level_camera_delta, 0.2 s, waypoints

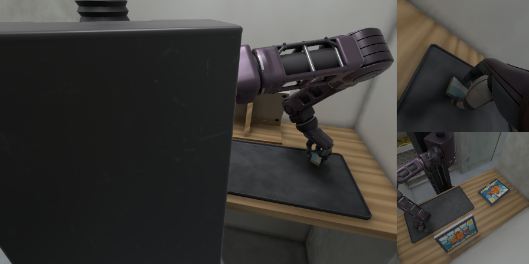R 397 451 613, 2 100 -1, 84 -2 -54, 16, tips 12 19 104, 12 58 105, 6 37 54, -8 34 49, -18 34 44. Base. Camera 1307, 0 50 87, 100 0 0

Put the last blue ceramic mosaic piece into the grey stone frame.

R486480506500481500485t500512498i502488497m500500499l500501499 B500500500
